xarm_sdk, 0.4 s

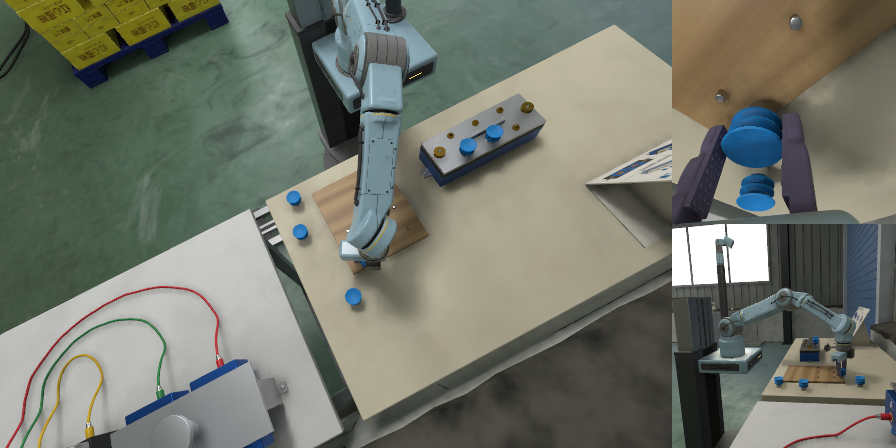R 685 -273 39, 1 0 -100, 49 87 0, 41. Base. Camera 899 -348 837, -40 3 -92, 42 90 -15
arm.set_servo_cartesian([685.1, -272.5, 39.0, 179.9, 0.4, 150.8])
arm.set_gripper_position(486)
base.move(0.0, 0.0, 0.0)

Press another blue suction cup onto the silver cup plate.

arm.set_servo_cartesian([681.9, -277.7, 37.0, 179.8, 0.4, 150.7])
arm.set_gripper_position(487)
